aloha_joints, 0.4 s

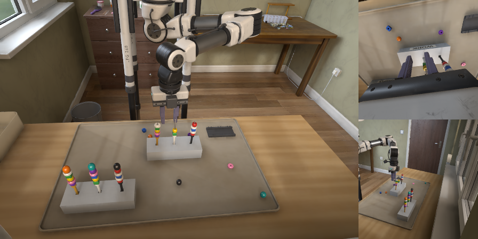R joints -67 101 90 128 -98 -83 -66, 618 18 904, 1 0 -100, -9 100 0, 32. Torso joints 615. Base. Camera 1180 -34 1366, -76 12 -63, 11 99 5
[-1.174, 1.763, 1.571, 2.235, -1.718, -1.448, -1.144, 0.29, 0.615, 0.000, 0.000, 0.000]

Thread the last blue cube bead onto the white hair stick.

[-1.094, 1.772, 1.642, 2.347, -1.665, -1.380, -1.598, 0.29, 0.615, 0.000, 0.000, 0.000]
